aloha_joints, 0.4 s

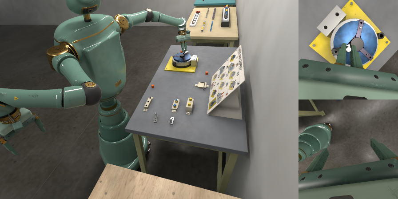R joints 83 17 78 118 39 139 -7, 162 -579 274, 0 0 -100, 0 -100 0, 110. L joints 41 87 -62 56 152 -80 -71, 344 659 122, 27 -32 -91, -75 -66 1, 12. Torso joints 419. Base. Camera 844 -730 805, -43 65 -63, 87 48 -10
[0.710, 1.517, -1.087, 0.979, 2.658, -1.392, -1.231, 0.11, 1.448, 0.300, 1.353, 2.056, 0.674, 2.431, -0.122, 1.00, 0.419, 0.000, 0.000, 0.000]

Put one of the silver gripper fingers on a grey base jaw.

[0.707, 1.510, -1.087, 0.971, 2.658, -1.387, -1.238, 0.00, 1.447, 0.300, 1.354, 2.056, 0.674, 2.430, -0.122, 1.00, 0.419, 0.000, 0.000, 0.000]
